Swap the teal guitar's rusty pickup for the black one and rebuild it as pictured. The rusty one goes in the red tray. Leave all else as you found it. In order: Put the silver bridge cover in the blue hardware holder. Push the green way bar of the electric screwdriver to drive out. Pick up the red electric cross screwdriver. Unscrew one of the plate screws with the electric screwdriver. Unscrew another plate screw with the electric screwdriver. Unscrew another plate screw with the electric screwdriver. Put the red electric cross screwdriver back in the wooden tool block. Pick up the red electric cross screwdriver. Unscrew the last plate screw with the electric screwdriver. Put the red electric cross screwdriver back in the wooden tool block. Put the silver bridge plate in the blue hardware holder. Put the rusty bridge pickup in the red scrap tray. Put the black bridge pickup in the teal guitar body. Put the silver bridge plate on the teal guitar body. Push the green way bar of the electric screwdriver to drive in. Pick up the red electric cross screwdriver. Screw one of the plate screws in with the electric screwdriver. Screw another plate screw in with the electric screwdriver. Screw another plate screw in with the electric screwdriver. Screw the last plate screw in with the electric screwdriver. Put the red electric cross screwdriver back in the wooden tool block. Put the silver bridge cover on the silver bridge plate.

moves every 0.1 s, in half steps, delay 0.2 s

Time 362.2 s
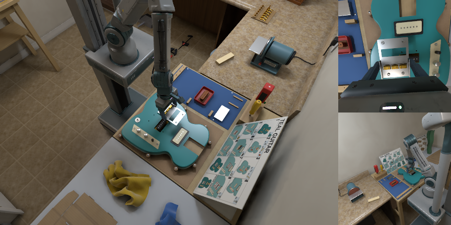C561 R498723375513599491441500419083e490596437

R454534484e490514454
R483536492e501518466
R498524500e505512480
Re501504494
hold
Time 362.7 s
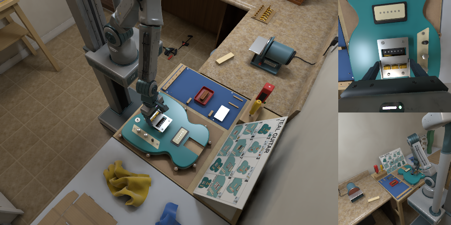C561 R490730372512599491441500419083e487599427

hold
hold
hold
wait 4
R500504500
R502510502
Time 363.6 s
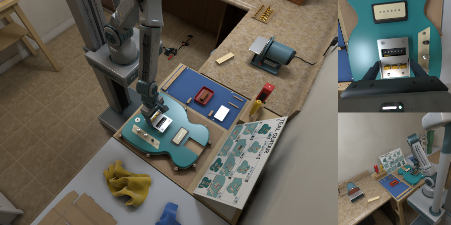C561 R489730372512599491441500419083e487599427

R502512502
R502510500
R500510500
R500508500
R500504500
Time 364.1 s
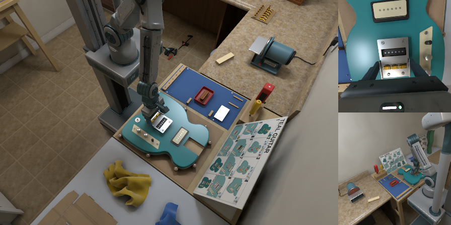C561 R490733372512599491441500419083e488601425

R500500500
hold
hold
hold
hold
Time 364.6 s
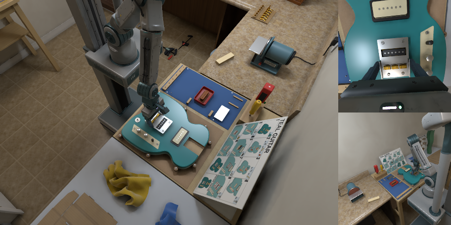C561 R490734372512599491441500419083e488601424

hold
R502492500
R506486501
R512488504
R516498504
R512506502
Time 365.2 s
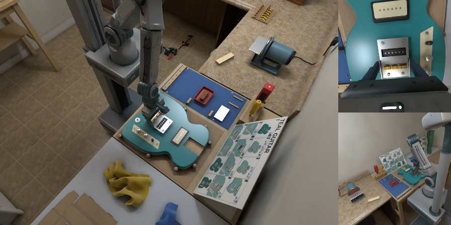C561 R491732372512599491441500419083e488600426

R506512501
R498508500
R492502499
R490498499
R492498499
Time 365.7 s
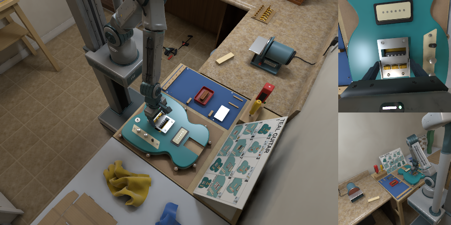C561 R492734373512599491441500419083e489601425

R496498499
R498496502
R498494502
R500494500
R500494500
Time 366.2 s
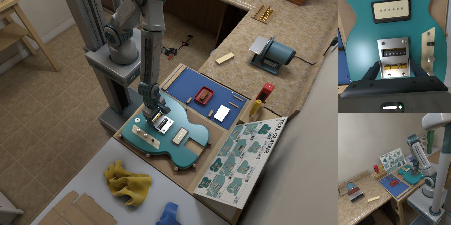C561 R491734373512599491441500419083e488601425

R500492500
R494486499
R490484499
R492488499
hold
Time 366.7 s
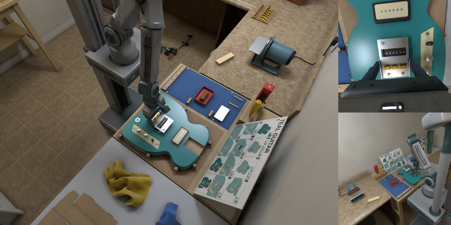C561 R490731372512599491441500419083e487599426

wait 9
R500500500
hold
hold
hold
R500506500
R500514500e507510491
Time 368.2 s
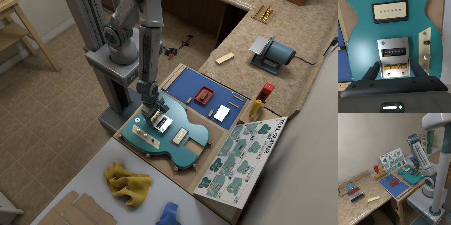C561 R490731372512599491441500419083e487599426

R500516500e508510489
R500512500e503508490
R500506500e499504494
Re498502498
hold
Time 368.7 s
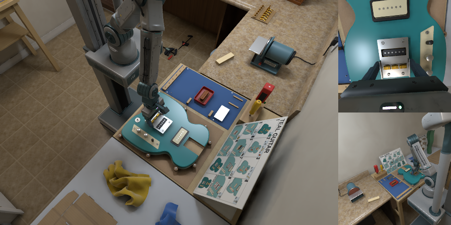C561 R490734372512599491441500419083e488601424

hold
hold
R498504500
R498510502
R498516502
R500516500
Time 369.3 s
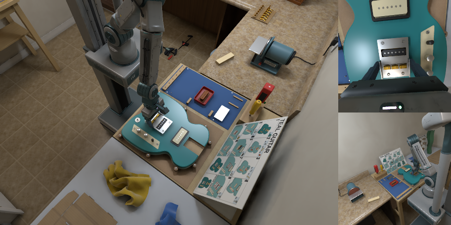C561 R490735372512599491441500419083e488602423

R500510500
R500502500
hold
hold
R500504500500498500519
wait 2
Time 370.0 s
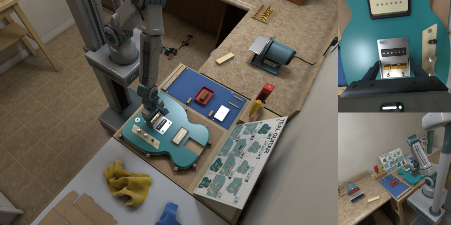C561 R489737372512599491441500419086e488603421

hold
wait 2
R504476501
R513452506498500498464
R544448518497500494500
R577458531495500491500e506476559
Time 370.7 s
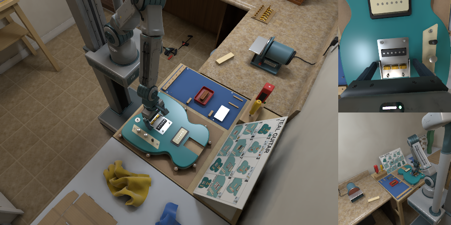C561 R490735372512599491442500419102e487600425

R600474536493500491500e515484556
R609484541491500489500e514490546
R609488541492500487500
R609488541492500487500
R609488541492500487500
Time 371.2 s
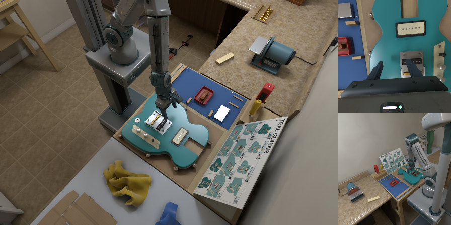C561 R512726381521597485442500419066e489596438

R611488541492500487500
R610486539492500487500
R610486539492500487500e528510534
R609488541491500489500e530512534
R609488541489500488500e532516533
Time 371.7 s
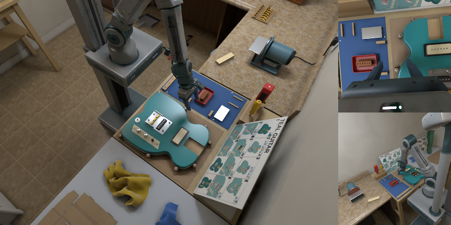C561 R541723391531592478442500419066e495597447

R610486539490500486500e534518535
R609486541492498487500
R611486541492498487500
R611486541492500487500
R610486537492500487500
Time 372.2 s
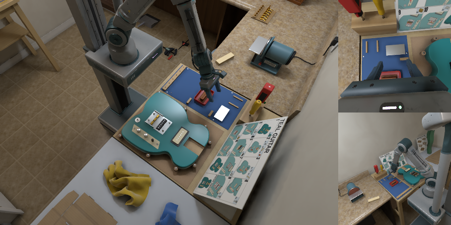C561 R570720402541586471442500418066e504602457

R611486533491500489500
R607488512493500491500
R602490494495500493500
R578496478
R550498474
